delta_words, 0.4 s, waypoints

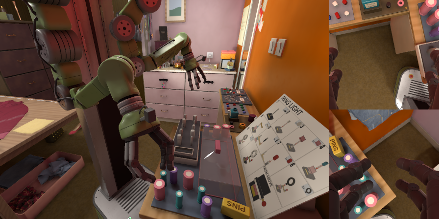R -26 287 255, 36 81 -47, -79 0 -62, 35, tips 18 -25 147, 18 25 147, -18 25 147, -18 -25 147. L 196 267 872, 39 91 -17, -46 4 -88, 126, tips 18 74 147, 18 -74 147, -18 -74 147, -18 74 147. Base. Camera 495, -1 45 89, 100 3 0

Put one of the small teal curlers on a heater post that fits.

R right 0 close 1t500500500i500500500m500500500r500500501 L right 0 B533557500
